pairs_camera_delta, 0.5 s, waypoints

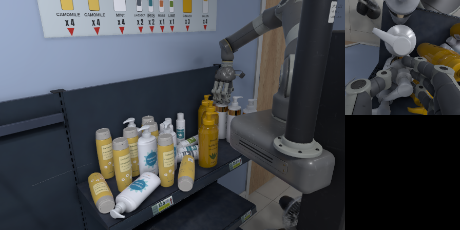R 281 -86 1324, -2 96 29, -69 20 -70, 24, tips 0 -22 175, 30 6 173, 0 26 179, -30 19 178. Base. Camera 601, -3 -94 -33

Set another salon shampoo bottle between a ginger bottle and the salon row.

position x=+0 y=+8 z=+2 grip=+7 thumb thumb_x=+0 thumb_y=-4 thumb_z=+0 index index_x=+0 index_y=+4 index_z=+1 middle middle_x=+0 middle_y=+4 middle_z=+0 ring ring_x=+0 ring_y=+4 ring_z=+0 | base forward=+0 left=+0 turn_left=+0.0
